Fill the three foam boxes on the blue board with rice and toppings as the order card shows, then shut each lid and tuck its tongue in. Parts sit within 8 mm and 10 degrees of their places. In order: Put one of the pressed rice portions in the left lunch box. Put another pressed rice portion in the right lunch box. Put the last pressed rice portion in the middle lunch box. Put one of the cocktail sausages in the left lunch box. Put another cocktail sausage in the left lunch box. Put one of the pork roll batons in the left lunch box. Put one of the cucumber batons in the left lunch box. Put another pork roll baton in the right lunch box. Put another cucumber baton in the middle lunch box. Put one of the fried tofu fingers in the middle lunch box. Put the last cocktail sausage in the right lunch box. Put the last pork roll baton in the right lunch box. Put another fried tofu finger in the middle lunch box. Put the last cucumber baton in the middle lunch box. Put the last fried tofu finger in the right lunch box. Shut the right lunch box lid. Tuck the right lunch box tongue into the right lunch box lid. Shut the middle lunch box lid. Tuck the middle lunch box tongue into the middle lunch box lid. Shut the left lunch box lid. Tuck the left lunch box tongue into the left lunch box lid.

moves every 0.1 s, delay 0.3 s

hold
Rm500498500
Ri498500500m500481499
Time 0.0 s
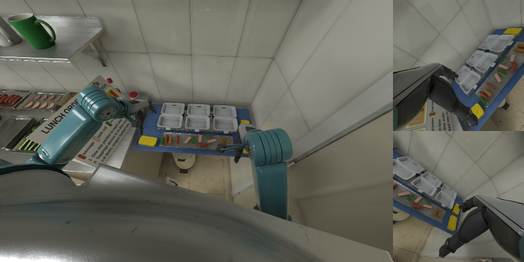C557 R536607308500600500527500596096t515488623i521606624m504606625e552608238 L446609337500600500473500404096t515512623i521394624m504394625e389588269 E516557

Ri496500500m500456485
Ri495500500m501444462
Ri496500500m502457456
Rm502480467
hold
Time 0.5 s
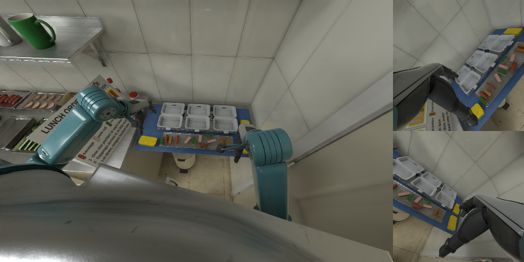C557 R536607308500600500527500596087t515488623i519605624m504575619e552608238 L446609337500600500473500404096t515512623i521394624m504394625e389588269 E516557

Rm501498493
Rm500500495
L501507498
L502519495
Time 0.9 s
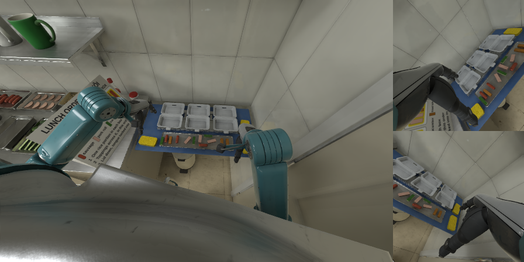C557 R536607308500600500527500596072t515488623i516605624m506544579e552608238 L446609337500600500473500404096t515512623i521394624m504394625e389588269 E516557

L505533491
L507543488
L510546482
L513545477
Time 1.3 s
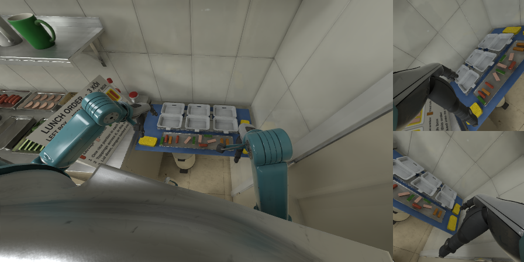C557 R536607308500600500527500596072t515488623i516605624m506544574e552608238 L446614336500600500473500404096t515512623i521394624m504394625e389589266 E516557

L516540471
L519535466
L519527467
L516519472
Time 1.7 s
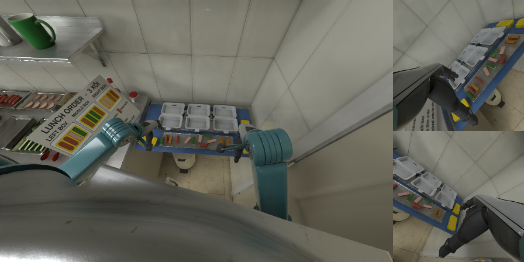C557 R536607308500600500527500596072t515488623i516605624m506544574e552608238 L451632328500600500473500404096t515512623i521394624m504394625e393594255 E516557

L510511482
hold
hold
L500500500
